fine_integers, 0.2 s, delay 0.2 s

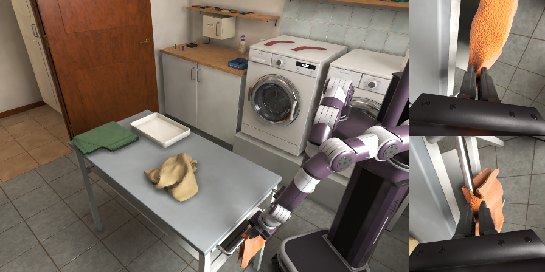R 421 -20 785, 21 -38 -90, -44 78 -43, 13. L 588 71 786, 21 -38 -90, -45 78 -43, 11. Base. Camera 1023 706 1727, -28 -80 -54, -95 32 2
42079,-1965,78513,-7539,28624,-6559,1314,58781,7085,78594,-7601,28662,-6518,1147,0,0,0

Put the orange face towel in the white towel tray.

40991,-43,77741,-7416,28140,-7749,1054,57669,9161,77815,-7492,28215,-7697,936,13,9,-3
